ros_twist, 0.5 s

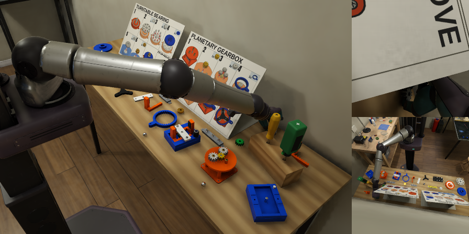R 768 -281 16, 28 -39 -88, 86 51 5, 16, tips 15 25 124, 15 68 125, 7 44 67, -10 41 60, -21 40 54. Base. Camera -17 -722 762, 44 62 -64, 82 -58 0

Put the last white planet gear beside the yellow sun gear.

twist: {linear: {x: -0.019, y: -0.008, z: 0.119}, angular: {x: 0.00, y: 0.00, z: 0.00}}
gripper: {position: 0.001}
thumb: {thumb_x: 0.000, thumb_y: 0.000, thumb_z: 0.000}
index: {index_x: 0.000, index_y: 0.000, index_z: 0.000}
middle: {middle_x: 0.000, middle_y: 0.000, middle_z: 0.000}
ring: {ring_x: 0.000, ring_y: 0.000, ring_z: 0.000}
little: {little_x: 0.000, little_y: 0.000, little_z: 0.000}
cmd_vel: {linear: {x: 0.000, y: 0.000}, angular: {z: 0.000}}
